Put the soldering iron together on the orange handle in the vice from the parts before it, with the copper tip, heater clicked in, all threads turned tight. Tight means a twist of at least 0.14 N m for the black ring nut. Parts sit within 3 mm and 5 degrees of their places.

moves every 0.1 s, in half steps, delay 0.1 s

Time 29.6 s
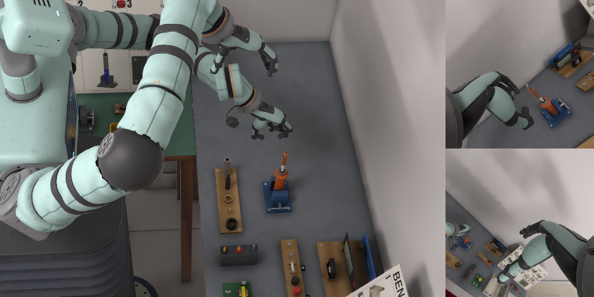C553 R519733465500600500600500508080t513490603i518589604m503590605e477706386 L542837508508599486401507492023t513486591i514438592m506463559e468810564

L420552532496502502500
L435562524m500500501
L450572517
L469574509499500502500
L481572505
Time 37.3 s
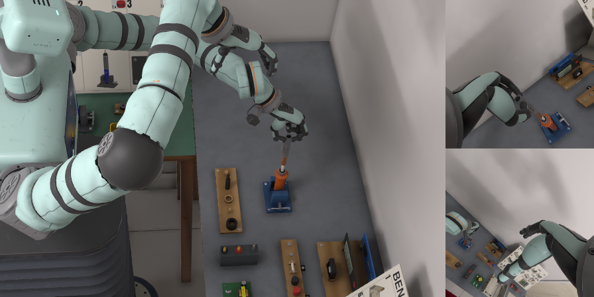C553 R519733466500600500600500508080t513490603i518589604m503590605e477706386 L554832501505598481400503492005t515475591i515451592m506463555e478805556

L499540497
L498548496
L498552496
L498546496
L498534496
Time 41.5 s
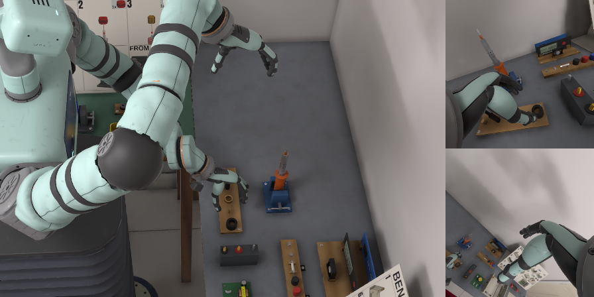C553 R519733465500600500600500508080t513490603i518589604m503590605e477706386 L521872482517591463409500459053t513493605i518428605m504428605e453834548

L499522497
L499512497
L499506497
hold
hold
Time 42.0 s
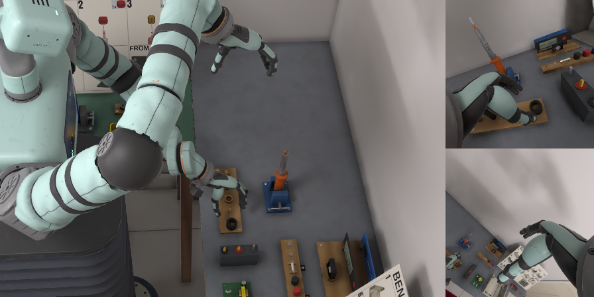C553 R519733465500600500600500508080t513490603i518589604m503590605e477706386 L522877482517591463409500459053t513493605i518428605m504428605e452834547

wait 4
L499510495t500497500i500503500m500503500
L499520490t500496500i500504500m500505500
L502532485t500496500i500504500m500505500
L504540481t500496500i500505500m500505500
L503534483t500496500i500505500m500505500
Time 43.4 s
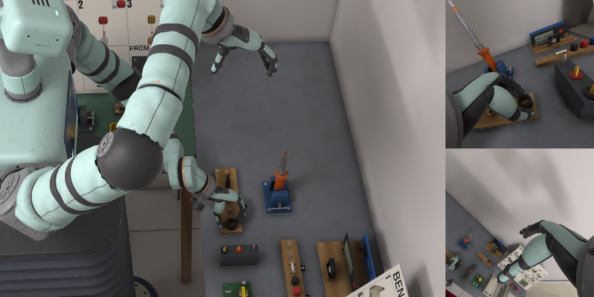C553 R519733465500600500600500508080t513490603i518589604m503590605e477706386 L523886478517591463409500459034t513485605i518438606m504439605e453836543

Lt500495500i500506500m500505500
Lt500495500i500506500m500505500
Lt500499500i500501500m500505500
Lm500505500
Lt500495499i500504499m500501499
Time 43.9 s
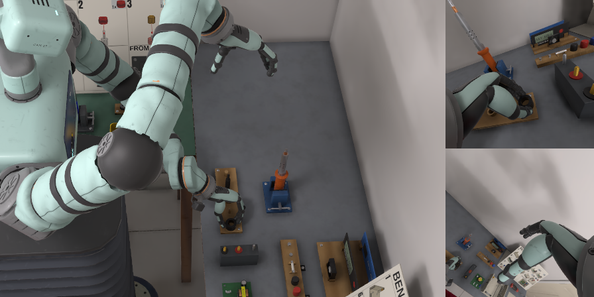C553 R519733465500600500600500508080t513490603i518589604m503590605e477706386 L523886478517591463409500459023t513481605i518445606m504446606e453836543

Lt501489498i500508498m500501499
Lt501487497i500508498
Lm500502499
Lm500503499
Li499508498
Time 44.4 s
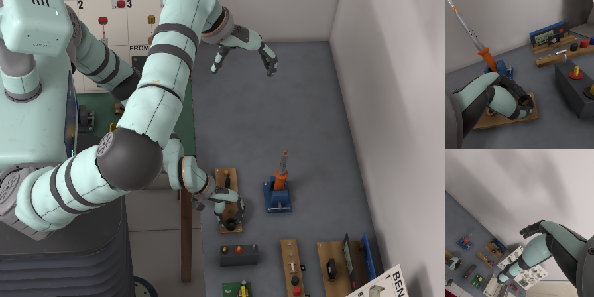C553 R519733465500600500600500508080t513490603i518589604m503590605e477706386 L523886478517591463409500459021t512480605i518445606m504446605e453836543

L499500497
L499492497i499509498
L499478497
L501458498500496500500
L505440503500492500500t501488497i500509497m500504498
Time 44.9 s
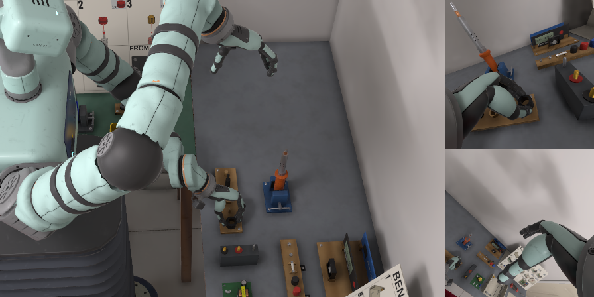C553 R519733465500600500600500508080t513490603i518589604m503590605e477706386 L523884478517591463409500459021t512480605i518445606m504446605e453836543

L510424506500488500500i500510497e502490524
L515412509500484500500t502486497e506490517
L517406510501480498500e503496507
L517404510501480498500e505498496
L519406511500480500500i499510497e507498488
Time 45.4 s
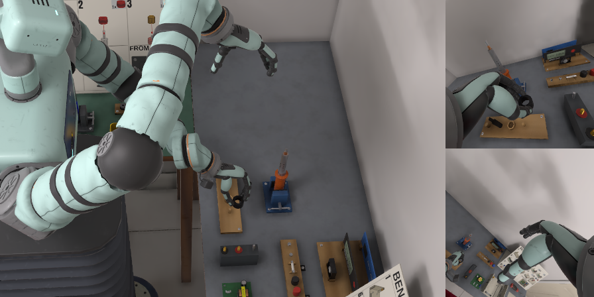C553 R519733466500600500600500508080t513490603i518589604m503590605e477706386 L526861481522591465415500447021t512480605i518446606m504447605e455835541

L519406511500480500500e511498478
L522406513503478499500e515498472
L526414518503478499500e527488479
L539430528500476500500e535478495
L551450535500474500500e535476504
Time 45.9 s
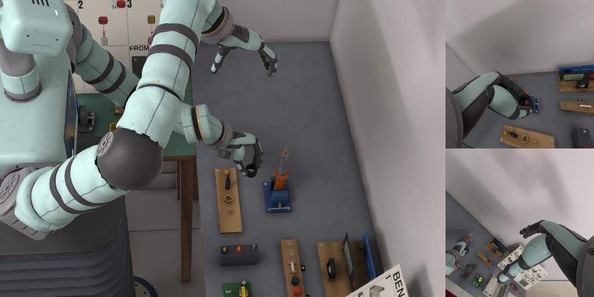C553 R519733465500600500600500508080t513490603i518589604m503590605e477706386 L532835486528591470426500432021t513480605i518446606m504447605e462834528

L553472536503474499500e527478516
L550490537501478498500
L545500534501482498500
L536504529501484498500
L529504522500488500500
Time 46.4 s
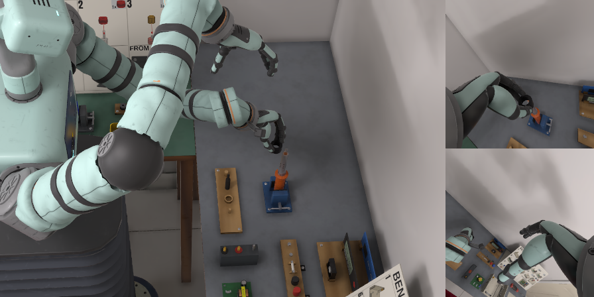C553 R519733466500600500600500508080t513490603i518589604m503590605e477706386 L546828498533591477443500418021t513480605i518446606m504447605e471827527

L524504514500492500500
L515502509501494498500
L507502504
hold
L499502497
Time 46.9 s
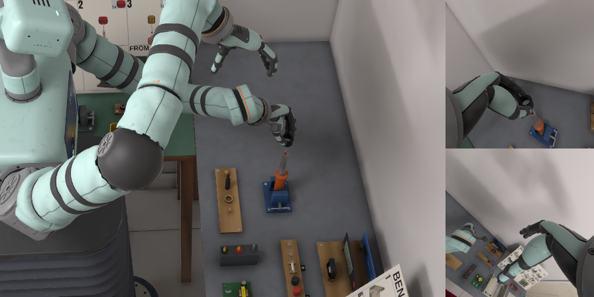C553 R519733465500600500600500508080t513490603i518589604m503590605e477706386 L552828502535591479449500414021t513480605i518446606m504447605e474824528

hold
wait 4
L498510499499498497500
L498522499498500496500
L497534498498500496500e482508550
L497540498498500496500e480506549
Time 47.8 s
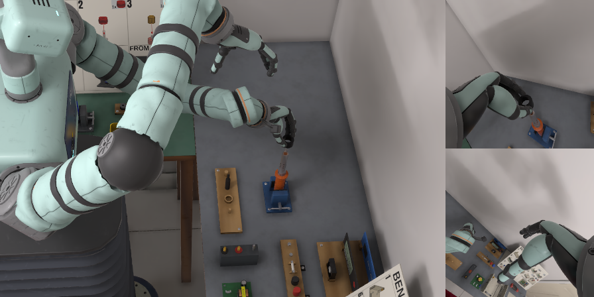C553 R519733465500600500600500508080t513490603i518589604m503590605e477706386 L553831503537591479449500414021t513480605i518446606m504447605e473825529

L499540497m500502500e482506543
L499536497
L498532496
L498526496
L499522497
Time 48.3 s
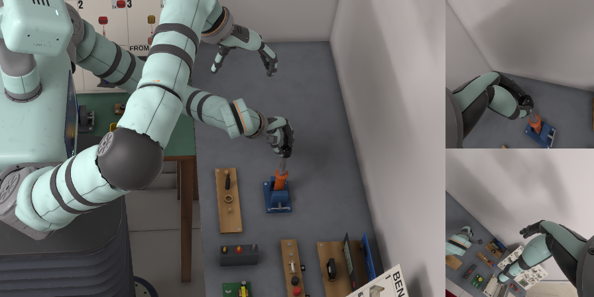C553 R519733466500600500600500508080t513490603i518589604m503590605e477706386 L552841503538590478449501414021t513480605i518446606m503447605e470827533

L499524497
L498534496
L498544496e486504536
L498548499e486502536
L498548499e486504531
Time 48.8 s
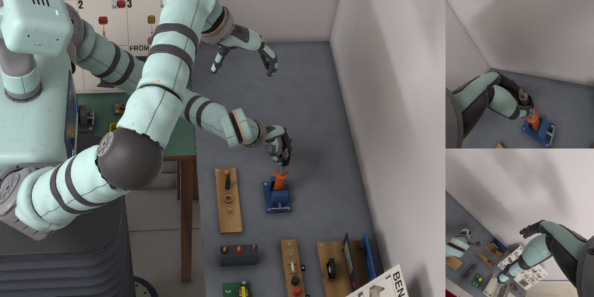C553 R519733465500600500600500508080t513490603i518589604m503590605e477706386 L552849502538590478449501414021t513480605i518446606m503447606e469828535

L498538496e488502528
L498524496
L498514496500502500500
L498510499500506500500
L499506497500512500500
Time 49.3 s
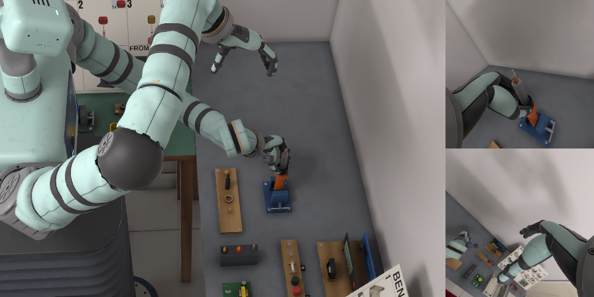C553 R519733465500600500600500508080t513490603i518589604m503590605e477706386 L552858502538590478449501414021t513480605i518446606m503447606e467828536

L499506497500520500500
L499502497500528500500t501488497i499512496m500504498
L499500497500534500500
L501502498500536500500
L501502498500536500500e496468570
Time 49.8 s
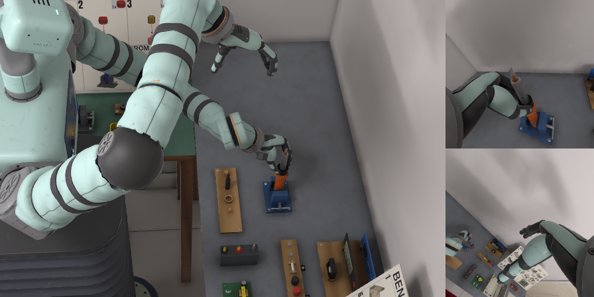C553 R519733466500600500600500508080t513490603i518589604m503590605e477706386 L553859503533590470431501427021t513479605i517444606m503446605e467826544

L499502497500536500500
L499502497499538502500
L500502496499538502500
L500502496500534500500
L499502497500530500500
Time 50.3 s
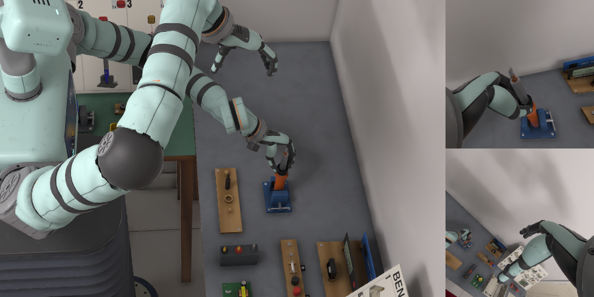C553 R519733466500600500600500508080t513490603i518589604m503590605e477706386 L553859503520590461410501456021t513479605i517444606m503446605e468818555

L500502496500524500500
L500502496500516500500t499488497m501504499
L498502496499510502500
L498502496
L498502496500502500500
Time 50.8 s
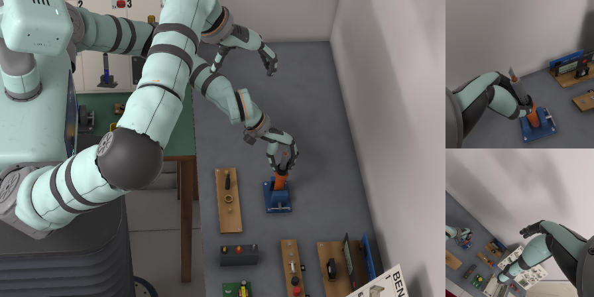C553 R519733466500600500600500508080t513490603i518589604m503590605e477706386 L553859503512590457403501474021t512479604i517445606m504446605e469814560

hold
hold
L509508508489490496500t501491498i500509497m500503499
L517512522477480491500t500497500i500503500m500501500
L509510540473476491500t500497500i500497501m500498501
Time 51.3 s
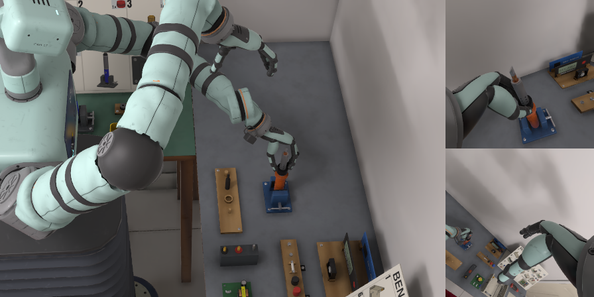C553 R519733465500600500600500508080t513490603i518589604m503590605e477706386 L554859503514588454404501472022t512482605i517447605m504448605e468814560

L493508547473476491500t499495499i500493501m500496501
L469508521474476489500t500496499i500494500m500496500
L449506488476478490500t500502500i500493500m500493500e420548513
L462502463485488494500t501502500i500495500e452534499
L488500451i500497500e487516487
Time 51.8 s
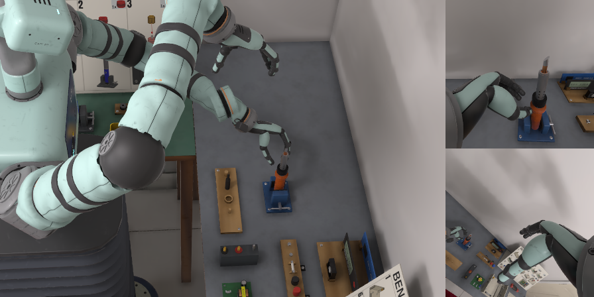C553 R520734466500600500600500508080t513490603i518589604m503590605e477706386 L550860509532572439412499452026t512481605i517442605m504443605e453825562

L506502448e506506482
L517502452i501503500e514500485
L533504473e523488500
L542502504500500500500i501510499m500507499e525474517
L524498526i500503499m500505499
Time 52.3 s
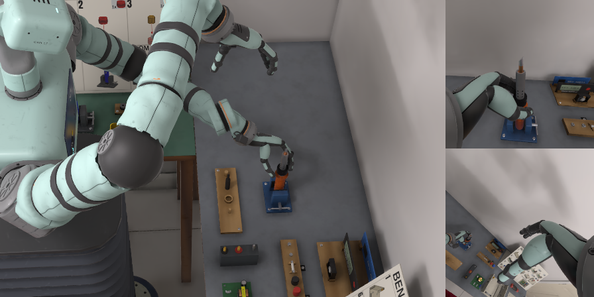C553 R519734466500600500600500508080t513490603i518589604m503590605e477706386 L553860500534571438413499451033t513482605i518437606m504436606e457828554

L498498538t500499500m500501500
L487502548t499494499i500498500
L485502549t498490499
L469502521t499488499
L456502483t500496500
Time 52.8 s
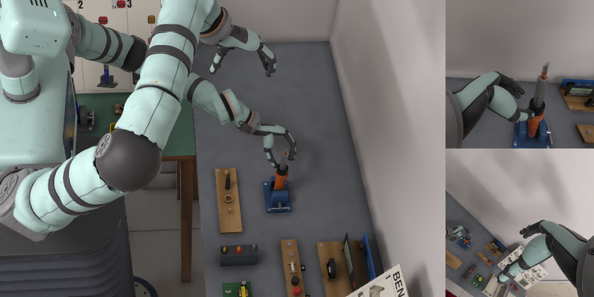C553 R518733465500600500600500508080t513490603i518589604m503590605e477706386 L554860510535571439413500450033t513485605i518440605m504440605e455825560

L469502458t500499500
L491500448t500502500
L506502448e512500491
L514502453
L532504475i500508500
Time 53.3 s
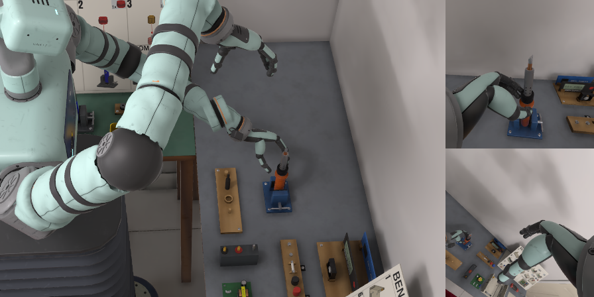C553 R519733465500600500600500508080t513490603i518589604m503590605e477706386 L549860503536571439414500449035t513481604i517432606m503436606e453829556

L542502504i500509499m501508498
L525500529i500503500m500505499
L500500539m500501500
L487500548t499494499i500499500
L485500549t498489499i500499500m500499500
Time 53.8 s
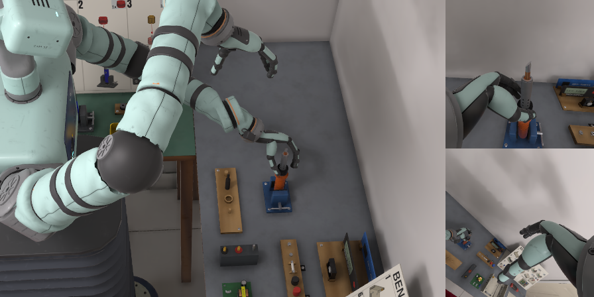C553 R519733464500600500600500508080t513490603i518589604m503590605e477706386 L556860504535571439413500451038t515491605i518440605m504440605e458826556

L469504521t498488499
L454504484t499496500
L469500458t500500501e479506508
L492500447t501502500
L506502448
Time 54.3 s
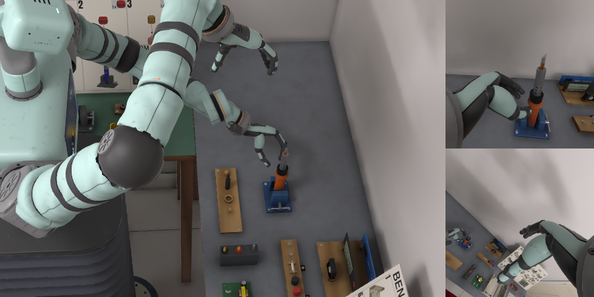C553 R519733466500600500600500508080t513490603i518589604m503590605e477706386 L548860507535571438413500450029t512481604i518440605m504440605e451828560

L514502453
L532504475i500508500
L542504504i500509499m501507499
L525500529i500503499
L498500538m500501500
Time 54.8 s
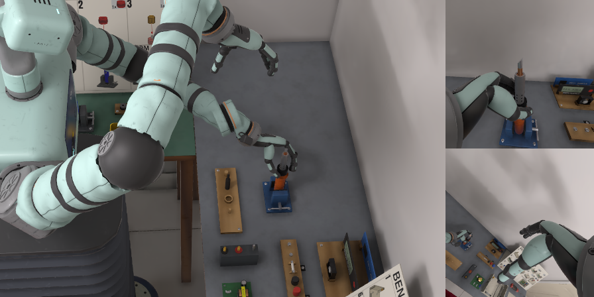C553 R519734465500600500600500508080t513490603i518589604m503590605e477706386 L556861501535571439413500450031t513482604i518440605m504439605e458828553

L488500547i500499500
L485500549t497490499
L469504521t498487499i500499501e468488546
L455504485t499495500
L468502460t500500501
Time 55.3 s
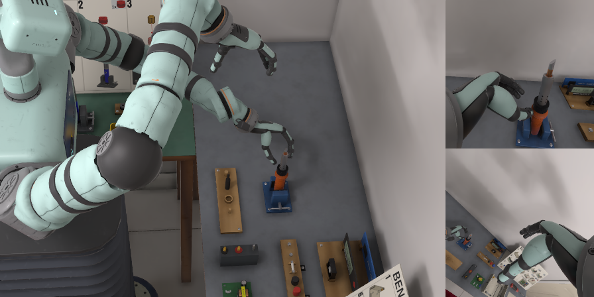C553 R519733466500600500600500508080t513490603i518589604m503590605e477706386 L552860511535571438413500450030t512482604i518440605m504439605e453826561

L492498447t500502500
L506500448
L514502453
L532504475i501508499
L542502504i500509498m501507499
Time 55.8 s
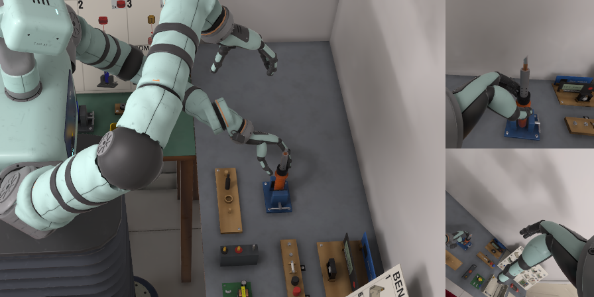C553 R519733466500600500600500508080t513490603i518589604m503590605e477706386 L551860501536571439414500450036t512482604i518433606m503433606e454830554

L525500529i500503499
L500500539i500500501m500501500
L488502547t499494500i500498501e480474558
L485502549t498489499e477474558
L471502522t499488499
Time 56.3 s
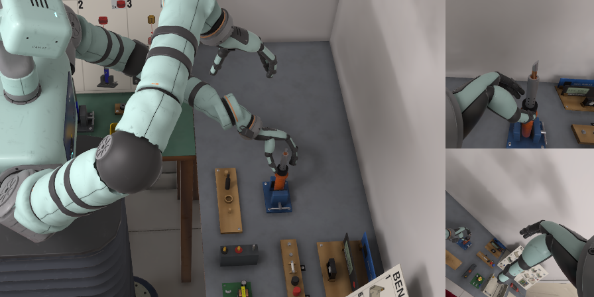C553 R519733465500600500600500508080t513490603i518589604m503590605e477706386 L555860507535571439413500450038t513490605i518440606m504440605e457826558

L455502485t500496500
L469500458t501500500
L491500445t500502500
L506502448
L514502453t500501500
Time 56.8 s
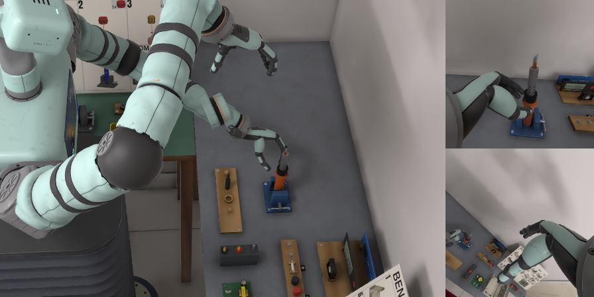C553 R519733465500600500600500508080t513490603i518589604m503590605e477706386 L549860505535571439413500450030t513481604i517436606m504440605e452829558

L530504476i501509499
L541502506i500509499m501508499
L526500527i500503499
L499500537m500501500e490474552
L488502547i500499500
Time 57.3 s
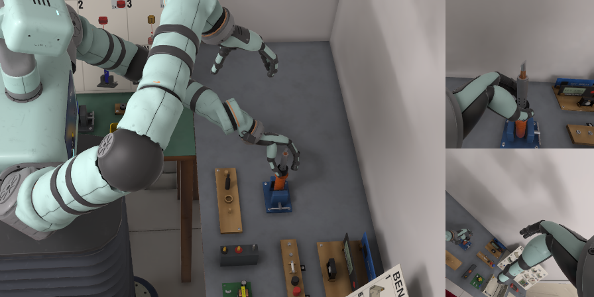C553 R519733465500600500600500508080t513490603i518589604m503590605e477706386 L556861502535571438413500451034t514487605i518441605m504440605e458827554

L485502549t498490499m500499500
L470502524t498488499
L455502489t499495500
L466500479t500499500
Lt500502500i500499500
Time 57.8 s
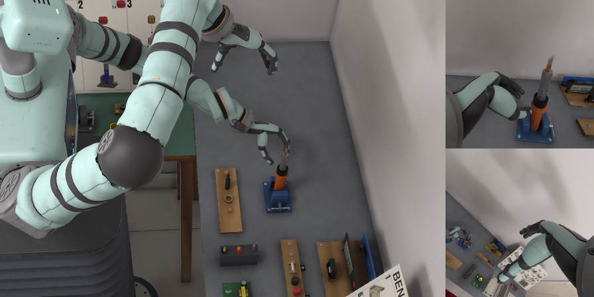C553 R519734466500600500600500508080t513490603i518589604m503590605e477706386 L549861510535571438413500450028t512480604i518440605m504440605e451827561

hold
hold
hold
hold
hold
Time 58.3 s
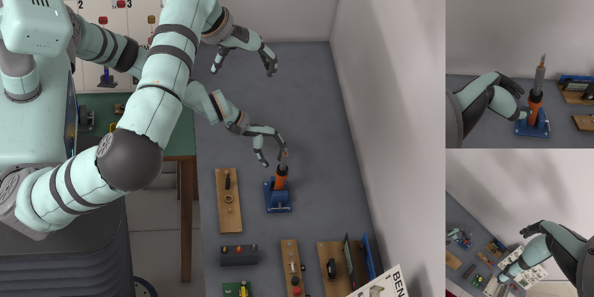C553 R519733465500600500600500508080t513490603i518589604m503590605e477706386 L548861509535571439413500450030t512482604i518439605m504439605e450828561

L501502475500494500500
L506504455500490500500
L511504451500488500500
L518500455500486500500
L533502480500486500500i500506500e516498484
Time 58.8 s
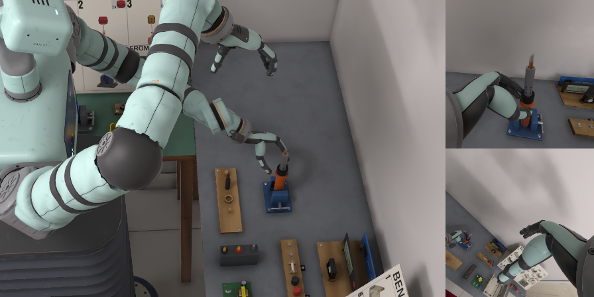C553 R519733466500600500600500508080t513490603i518589604m503590605e477706386 L550861503539571441417500445033t512482604i517434605m503438605e452832553

L539502512501488498500i500506500
L517500531501488498500i500502500
L491500539500486500500
L478502545500484500500t499491500i500499500
L472502544500486500500t499487499
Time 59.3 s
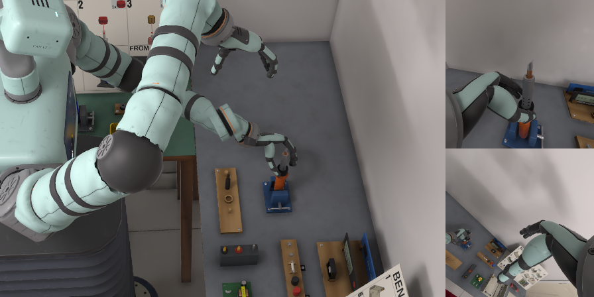C553 R519733464500600500600500508080t513490603i518589604m503590605e477706386 L555861505546571446424499435040t514492605i518440605m504439605e454833548

L463502511500490500500t500486499
L459502471501492498500t500496499e462516501
L479500450t500501500
L503500448502498501500
L521502454
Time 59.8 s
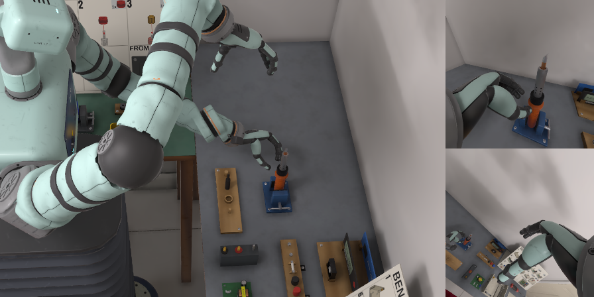C553 R519733466500600500600500508080t513490603i518589604m503590605e477706386 L547861506551570451431500428028t512480604i518439605m504439605e446838546

L527502463
L536504491i501506499
L536502522i501507499m500506499
L513500536i500502500e500482554
L489500538m500501500
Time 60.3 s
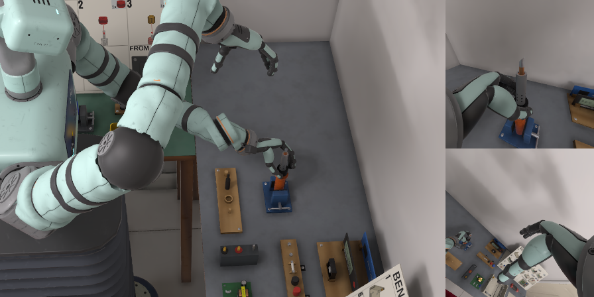C553 R519734466500600500600500508080t513490603i518589604m503590605e477706386 L556861502551571451431499428032t513484605i518440605m504439605e454836541

L476502544t499492499
L473502545t498487499m500499500
L465502512t499486499
L461502472t500496500
L482502452t500501500
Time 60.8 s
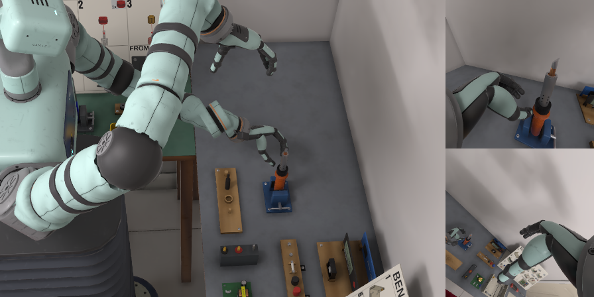C553 R519733466500600500600500508080t513490603i518589604m503590605e477706386 L550861511551571451431500428029t512481604i518440605m503439605e447836548

L506502448e509498493
L519502453
L527500463
L537502489
L538502518i501507499m501504500
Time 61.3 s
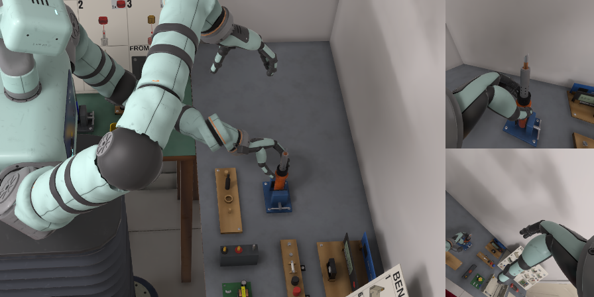C553 R519733466500600500600500508080t513490603i518589604m503590605e477706386 L551861501551571452432500427034t512482604i517434606m503436605e451837540

L514500534i500502500
L489500538
L478500545t499492499i500499500e469492563
L471502545t496488499
L463502515t498484499
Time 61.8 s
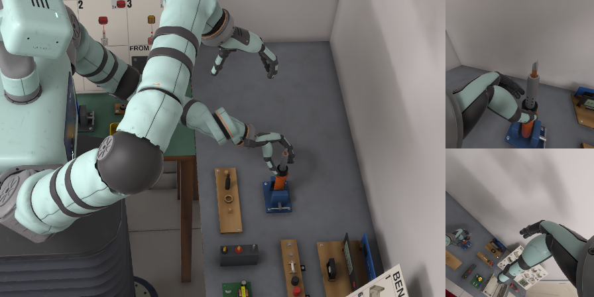C553 R519733464500600500600500508080t513490603i518589604m503590605e477706386 L554861507551571451431500428041t514493605i518440605m504439605e451835546

L462502475502500501500t500494500
L483502450507490509500t501500500
L508500444513478517500t500503500
L521500461518474520500
L525500482516474519500e543486463
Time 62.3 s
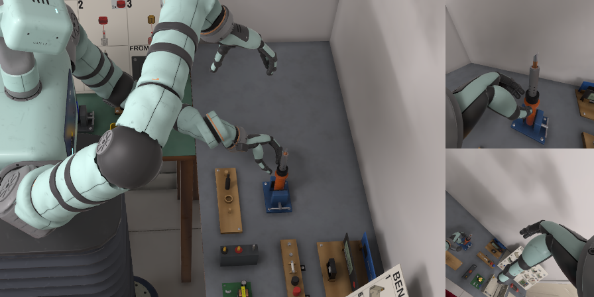C553 R519733466500600500600500508080t513490603i518589604m503590605e477706386 L548861503550576459437499422029t513481604i518439605m504440605e449839538

L517500494512482514500e536482494
L510500503507490509500i500504500e520486514
hold
L500500500i500501500
Li500499500
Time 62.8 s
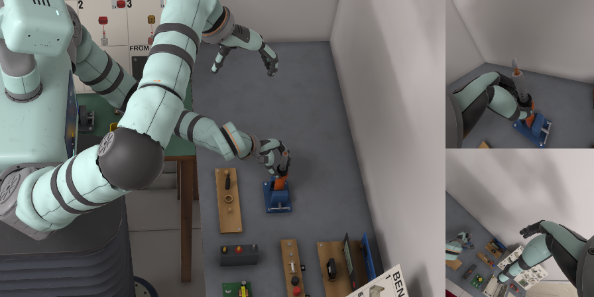C553 R519733466500600500600500508080t513490603i518589604m503590605e477706386 L552861503546585473449500414030t513482604i518440605m504439605e458836530

Li500499500
hold
hold
hold
hold
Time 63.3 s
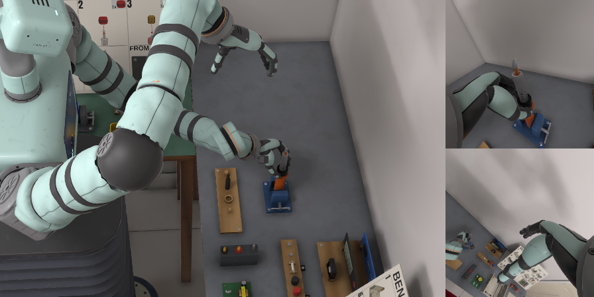C553 R519733465500600500600500508080t513490603i518589604m503590605e477706386 L553861502546585473449500414030t513482604i518439605m504439605e458836530

Lt500498500i500503500m500503500
Lt500496500i500505500m500505500
Lm500505500
Lt500501500i500505500m500505500
L499502497i499500500m500505500
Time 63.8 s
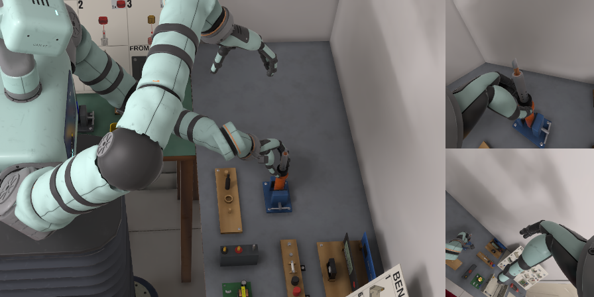C553 R519733465500600500600500508080t513490603i518589604m503590605e477706386 L552861503546585473449500414025t513481604i518443606m504444606e458836530

Lt501492499i500505499m500503499
Lt502475493i499515495m500507497
Lt504464485i499522490m500511494
L498502496500502500500t503472489i499518493m500509495
L499502497500516500500t505470488i500521492m501511496
L500502500500532500500t506467485i502524490m501512495
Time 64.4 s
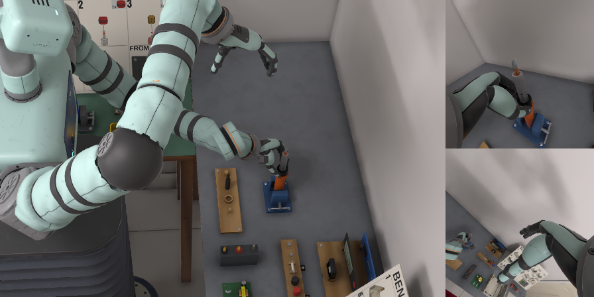C553 R519733465500600500600500508080t513490603i518589604m503590605e477706386 L552861502545585472448500414020t511478604i515444605m503446605e458836530

L500502500500538500500t505464483i501526489m501514495
L501502498500538500500t503469486i502523491m501512495
L501502498500538500500t502465484i502525490e500472577
L502502497500538500500t502463482i500525489m501511495
L502500497500538500500t502462480i498526488m500512495
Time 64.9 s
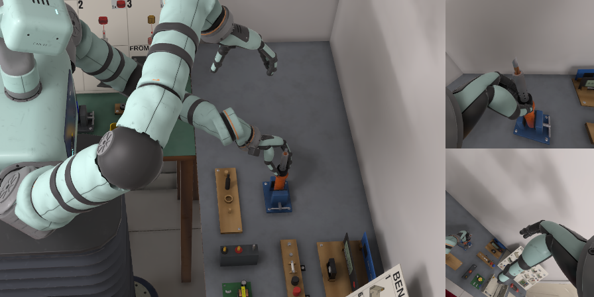C553 R519733466500600500600500508080t513490603i518589604m503590605e477706386 L553861503534585459423500436019t515478604i518445605m504448604e459832544

L502500497499540502500
L501500494499540502500t501462480
L501502494500540500500m501511496
L500502496500540500500
L499502497499536502500
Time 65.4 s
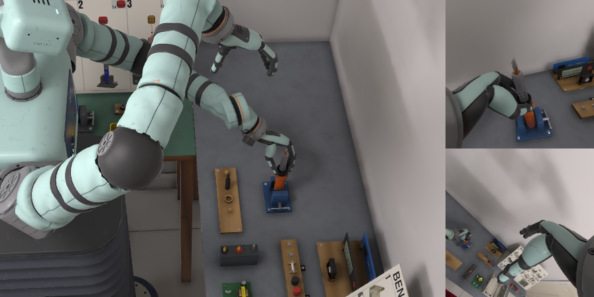C553 R519733466500600500600500508080t513490603i518589604m503590605e477706386 L553861503517585450405500469018t516478604i519446605m502448604e463823556

L499500497499522502500t498462480
L498500496
hold
hold
hold
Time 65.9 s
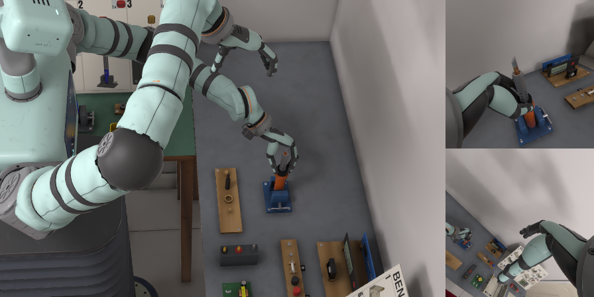C553 R519733465500600500600500508080t513490603i518589604m503590605e477706386 L553861503508585448401500484018t518478604i519446605m502449603e465818559

Lt496462480m502509497
L494500494
L494500494500504500500
hold
Lt495462480
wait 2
Lt497479493i498514495m501505499
L494496494t501500500i500501500m500501500
